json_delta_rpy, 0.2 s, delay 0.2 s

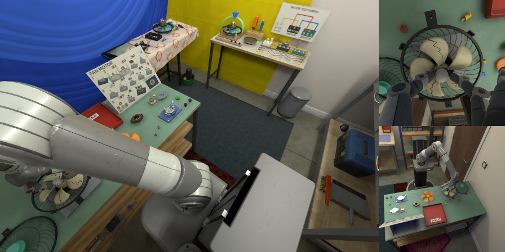R 549 324 129, 0 0 -100, -11 -99 0, 38, tips 0 -32 176, 30 125 157, 0 29 178, -30 125 157. Base. Camera -14 100 778, 37 -46 -81, -78 -63 0

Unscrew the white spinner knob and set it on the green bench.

{"arm": {"position": {"x": 0.3, "y": 0.4, "z": -0.4}, "rotation": {"roll": 0.0, "pitch": 0.0, "yaw": -24.0}, "grip": 0.23, "thumb": {"thumb_x": 0.0, "thumb_y": 1.1, "thumb_z": 0.7}, "middle": {"middle_x": 0.0, "middle_y": -2.9, "middle_z": -0.1}}}
